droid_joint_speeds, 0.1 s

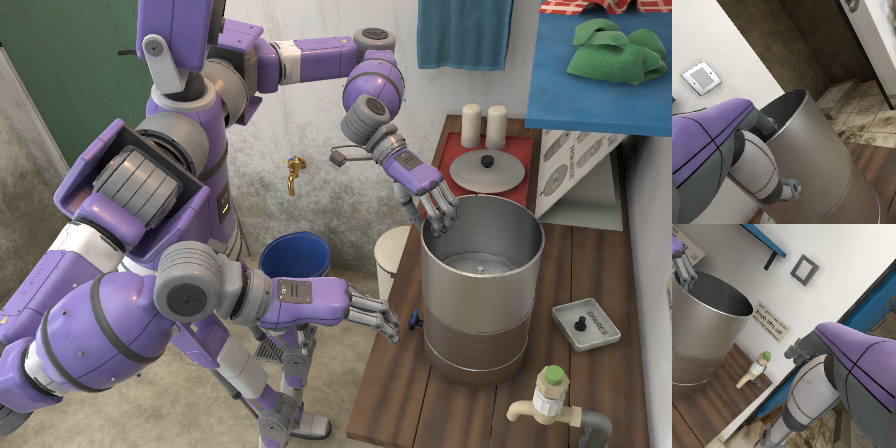R joints 147 108 -113 136 -98 57 -167, 379 -320 350, 29 10 -95, 90 30 31, 96, tips 15 -12 123, 21 106 124, 4 106 125, -13 107 122. L joints 92 43 -85 131 27 -57 64, 447 -19 273, 32 -24 -91, -72 57 -41, 31, tips 15 -23 124, 21 -69 125, 4 -70 126, -12 -70 121. Torso joints 503. Base. Camera 538 -721 921, -26 70 -66, 96 25 -12

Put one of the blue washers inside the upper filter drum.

[0.00, 0.00, 0.00, 0.00, 0.00, 0.00, -0.01, 0.00, 0.000, 0.000, 0.000, 0.000, 0.000, 0.000, 0.000, 0.000, 0.000, 0.000, 0.000, 0.000, 0.20, 0.00, 0.11, 0.05, 0.31, -0.10, -0.06, 0.67, 0.000, 0.000, 0.000, 0.000, 0.000, 0.000, 0.000, 0.000, 0.000, 0.000, 0.000, 0.000, 0.000, 0.000, 0.000, 0.00]
